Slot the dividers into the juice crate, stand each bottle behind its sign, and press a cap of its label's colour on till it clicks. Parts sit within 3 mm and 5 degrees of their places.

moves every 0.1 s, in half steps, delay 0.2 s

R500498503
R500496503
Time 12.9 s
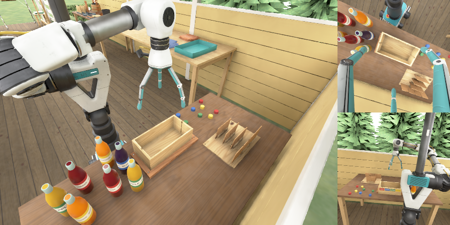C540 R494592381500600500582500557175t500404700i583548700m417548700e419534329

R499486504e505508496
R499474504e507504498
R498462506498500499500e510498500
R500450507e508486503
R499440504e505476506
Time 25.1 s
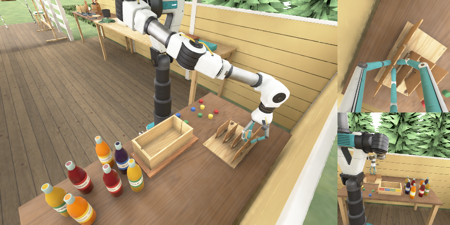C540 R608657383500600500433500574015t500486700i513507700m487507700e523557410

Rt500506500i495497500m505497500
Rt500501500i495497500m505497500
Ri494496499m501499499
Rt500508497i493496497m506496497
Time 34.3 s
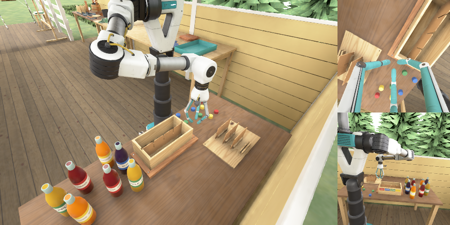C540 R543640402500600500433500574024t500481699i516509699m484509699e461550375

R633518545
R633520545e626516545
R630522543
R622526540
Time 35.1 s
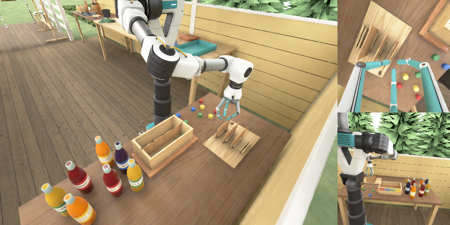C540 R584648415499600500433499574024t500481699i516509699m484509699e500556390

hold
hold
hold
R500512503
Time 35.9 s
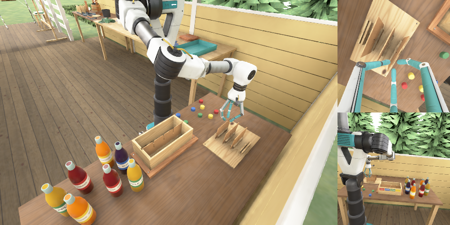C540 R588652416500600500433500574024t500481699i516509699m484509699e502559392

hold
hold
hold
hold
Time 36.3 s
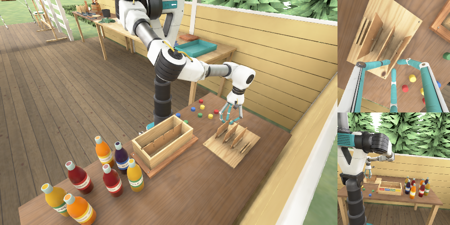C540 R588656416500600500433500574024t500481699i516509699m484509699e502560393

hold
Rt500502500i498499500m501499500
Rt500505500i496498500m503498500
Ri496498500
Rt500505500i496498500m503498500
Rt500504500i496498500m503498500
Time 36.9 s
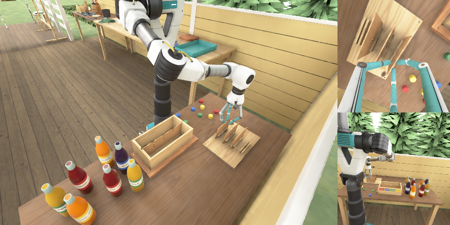C540 R588656416500600500433500574016t500486699i513508699m487507699e502560393

Rt500504500i496498500m503498500
Rt500504500i496497500m503498500
Rt500504500i496497500m503498500
Rt500500501i496497500m504498500
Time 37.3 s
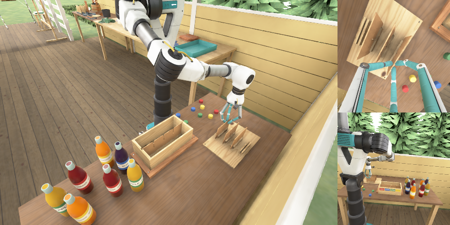C540 R588656416500600500433500574007t500490699i508505699m490505699e502560393

Rt500499500i501500500
Rm504498500
Rm504498500
Rt500503499i498498499m501499499
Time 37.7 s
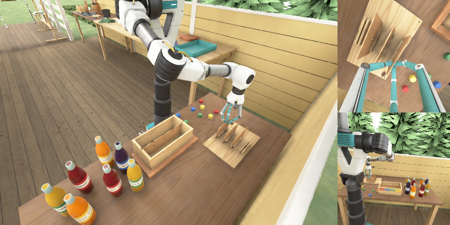C540 R588656416500600500433500574005t500490700i507505700m494504699e502560393

Rt500513495i485491494m511492494
Rt500522491i473485487m523485487
Rt500527488i468481482m531481482
R500496503
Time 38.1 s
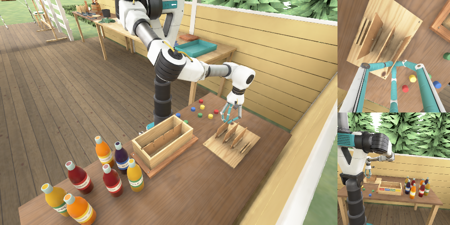C540 R588656416500600500433500574000t500492699i504503699m496503698e502560393

R500478503i469481482
R499456502
R491436498
R480426497500502500500
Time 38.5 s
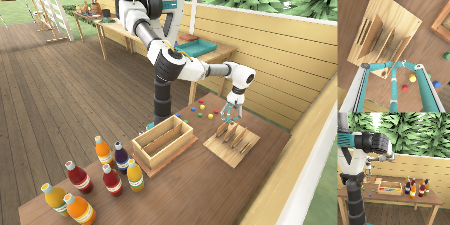C540 R588653416500600500433500574000t500493698i504503698m496503698e502559392

R459412492500510500500
R443400486500522500500e445448453
R430394481500534500500
R425396480502542501500
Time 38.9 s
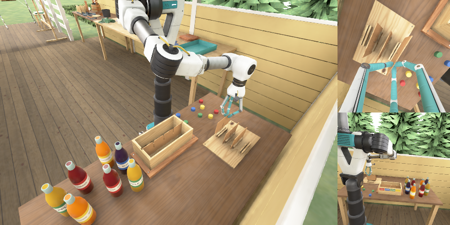C540 R583640415501600500436501577000t500493698i504503698m496503698e496553386

R424408482500546503500
R427420481500548503500
R433434483500548503500
R435446484500548503500
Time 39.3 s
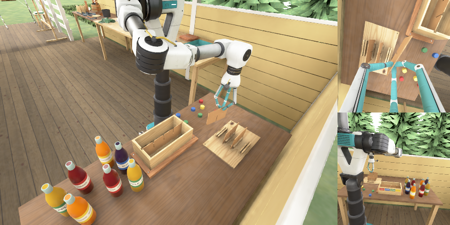C540 R570624411501600500458501591000t500493698i504503698m496503698e484545379

R437456484499548502500
R440464483500548500500
R442470485500548500500
R442476485502548501500
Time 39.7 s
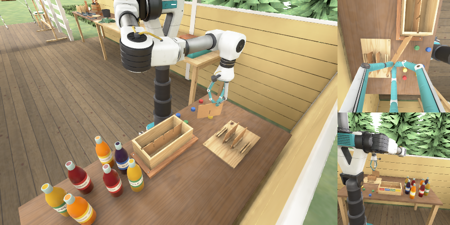C540 R560617408501600500484500599000t500493698i504503698m496503698e473543376

R442480487500548503500
R441486486499548502500
R441492486499548502500
R442496485500550500500
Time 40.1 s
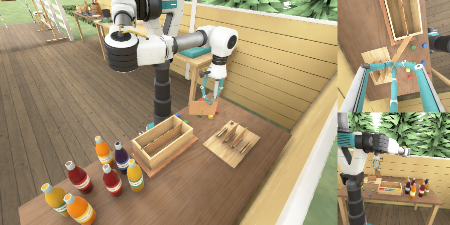C540 R550613405500600500512500599000t500493698i504503698m496503698e464542374

R440502483500550500500e431498496
R439508485502548501500
R436514483502548501500
R433522483500548500500
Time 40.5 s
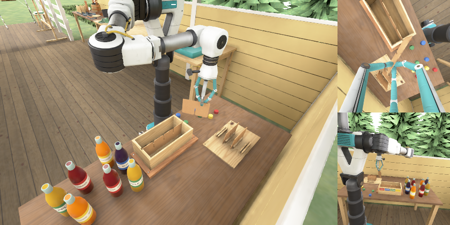C540 R540614402500600500539500592000t500493698i504503698m496503698e453542373

R427532481499548502500
R423542480499548502500
R417554479499542502500
R415560477500534500500
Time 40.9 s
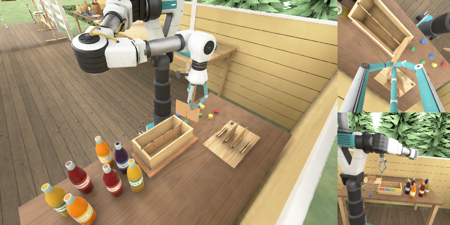C540 R528619398500600500563500578000t500493698i504503698m496503698e440544374

R426560483500522500500
R445552487
R469534495
hold
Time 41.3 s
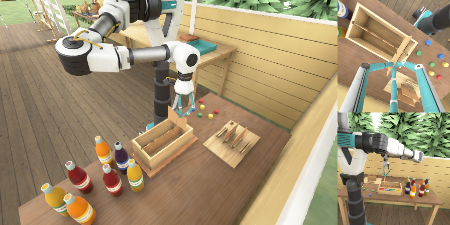C540 R515629394500600500574500567000t500493698i504503698m496503698e426547378

hold
hold
hold
R502504501502498501500
R504512501
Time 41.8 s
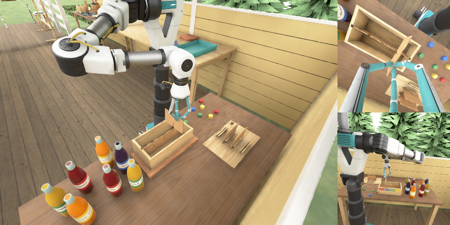C540 R514631394500600500574500567000t500493698i504503698m496503698e424548379

R504518501
R503520500502500501500
R502524501
R500530503
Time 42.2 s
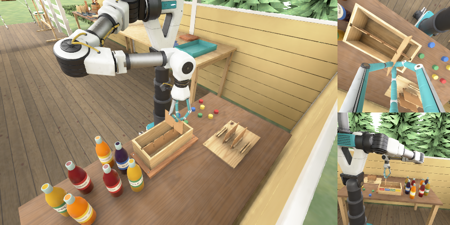C540 R514634394499600501574500568000t500493698i504503698m496503698e425549379

R499540504
R499552504
R500562503e501520506
R500568503
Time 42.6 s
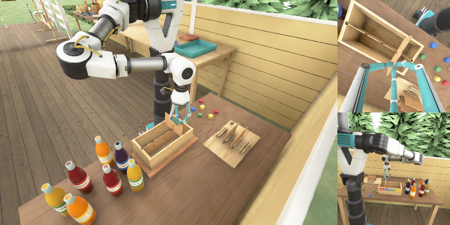C540 R514640394499600501574500568000t500493698i504503698m496503698e426552380

R500566503
R500562503
R499552504
R500540503
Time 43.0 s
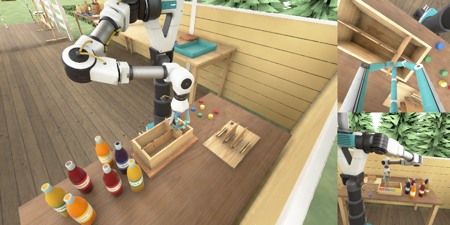C540 R514651394499600502574500568000t500493698i504503698m496503698e427556381

R500522503
R500510503
hold
hold
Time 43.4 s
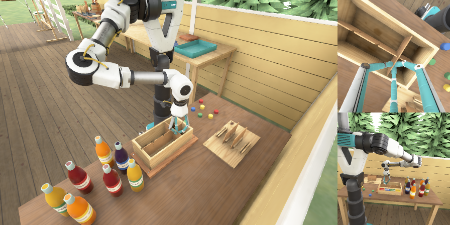C540 R514657394499600501574500568000t500493698i504503698m497503698e428559381

Rt500519492i477486487m523486487
Rt500507498i492495497m508495497
Rt500499500i501500500m499500500
Rt500499500i501500500m499500500
Rt500499500i501500500m499501500
Rt500498500i501501500m498501500
Rt500494500i506503500m494503500
Rt500490500i511505500m491504500
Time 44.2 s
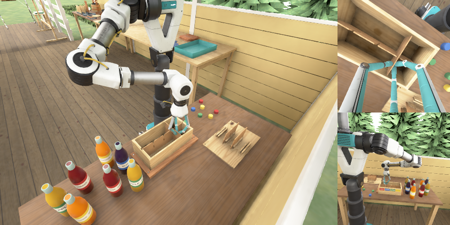C540 R514657394499600501574500568003t500490699i506505699m494505699e428559381

Rt500493500i509504500
Rt500498501m495502501
R500494503
R499476504i504502501
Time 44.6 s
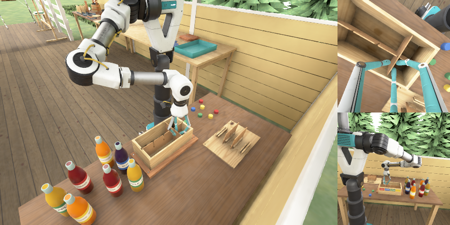C540 R514657394499600501574500568021t500481699i513508698m486509699e428559381

R502456504i505502502
R512442504
R525434506500498500500i500499500
R547422510500488500500
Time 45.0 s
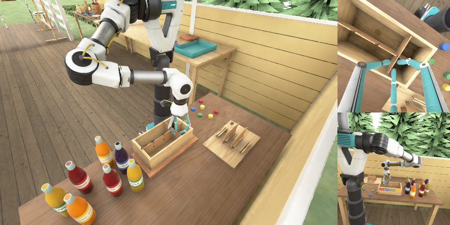C540 R514653394499600501574500568024t500482700i517510700m484509700e427557381

R569410514500476500500
R583406516500464500500i499500500
R589410518500456500500e583460474
R586422518500452500500
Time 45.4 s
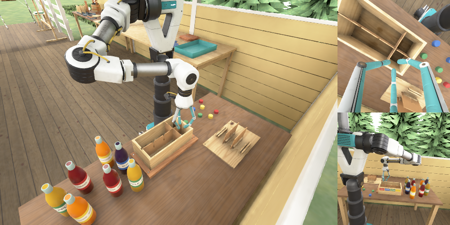C540 R522640395500600501568499573024t500482700i517509700m484509700e436553377

R581434518500452500500
R575448516500452500500
R573458516498450499500
R569466514498450499500
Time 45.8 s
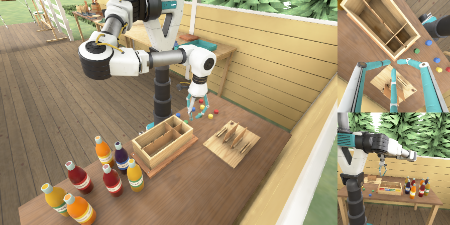C540 R536628397499600501546499589024t500482700i516509700m484509700e450547374

R568474515498450499500
R568480512500452500500
R567488514501452498500
R567494514501452498500
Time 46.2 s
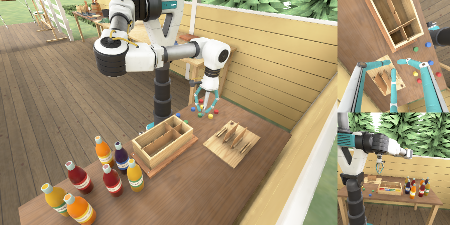C540 R547623399499600500519500598024t500482700i516509700m484509700e462545374

R567498514500450497500
R568504515498450499500
R568510515498450499500
R571518515498452499500
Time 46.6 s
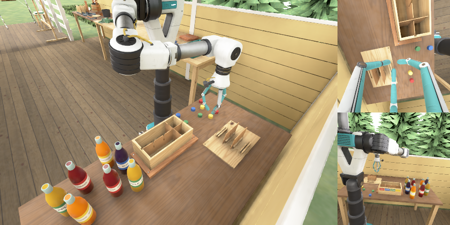C540 R557622401499600501495499600024t500482700i516509700m484509700e470544375

R571526515498452499500
R574534514498452499500
R578544515498450499500
R584558517500450497500e577518537
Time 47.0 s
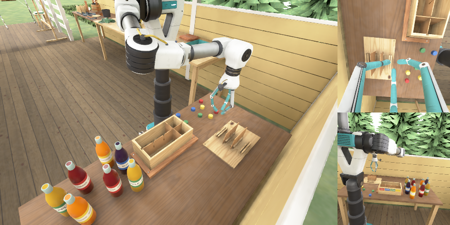C540 R570625403499600500464499593024t500482700i516509700m484509700e484546379

R589572518498454499500
R591582517498462499500
R589586518498472499500
R571578515
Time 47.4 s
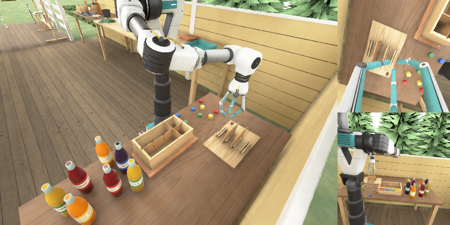C540 R584635405499600500440499580024t500482700i516509700m484509700e498549387

R552564511
R528540506
hold
hold
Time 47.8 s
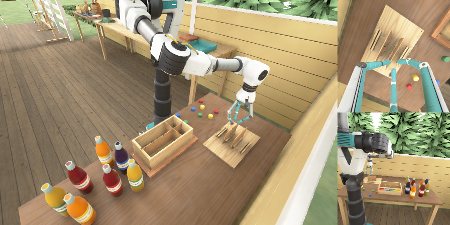C540 R595648407499600500433499574024t500482700i516509700m484509700e507555395

hold
hold
R499514502
R500526500
